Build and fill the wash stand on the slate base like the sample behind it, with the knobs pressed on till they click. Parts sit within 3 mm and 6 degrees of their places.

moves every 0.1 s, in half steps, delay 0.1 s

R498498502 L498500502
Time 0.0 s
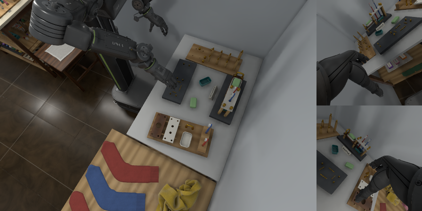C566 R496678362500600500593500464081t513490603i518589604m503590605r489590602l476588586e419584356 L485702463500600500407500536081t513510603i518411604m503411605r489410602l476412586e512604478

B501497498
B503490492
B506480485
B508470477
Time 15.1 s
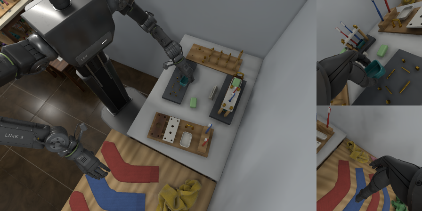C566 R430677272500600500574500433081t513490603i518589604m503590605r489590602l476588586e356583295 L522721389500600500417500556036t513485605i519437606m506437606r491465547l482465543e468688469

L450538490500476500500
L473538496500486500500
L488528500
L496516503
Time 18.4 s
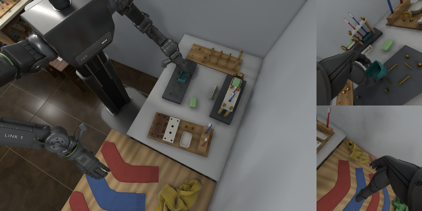C566 R430678272500600500574500433081t513490603i518589604m503590605r489590602l476588586e356584295 L526718400499600501411498545036t513485604i520437605m505437605r491466553l482467548e466685475

L606488600500508500500m500506498r500500498l501499498
L606494600500510498500
L608498600500508498500r500500498l500500498
L606502600500508498500
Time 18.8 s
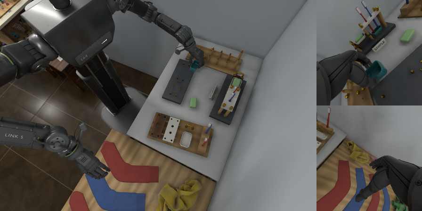C566 R430677272500600500574500433081t513490603i518589604m503590605r489590602l476588586e356584295 L542717414498600501413498549036t513485604i520437605m505437605r492466551l483466546e472678482

L599508593500506498500r500499498l500500498
L587512583500506498500
L565520562
L541522542500504498500r500499499l500499499
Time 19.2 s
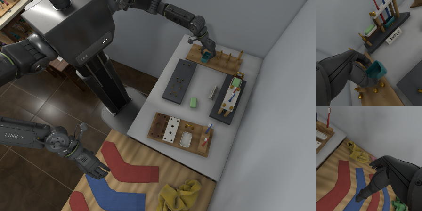C566 R430677272500600500574500433081t513490603i518589604m503590605r489590602l476588586e356584295 L559718430499600500415499553036t513485604i520437605m505437605r492466549l482466544e479670486

L520520521
L506516509
hold
L498504500r500499499l500499500
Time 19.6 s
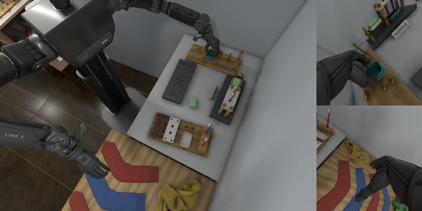C566 R430677272500600500574500433081t513490603i518589604m503590605r489590602l476588586e356584295 L565722435499600500416499555036t513485604i520437605m505437605r492465548l482465543e482669485

hold
hold
hold
L498488500
L498476500
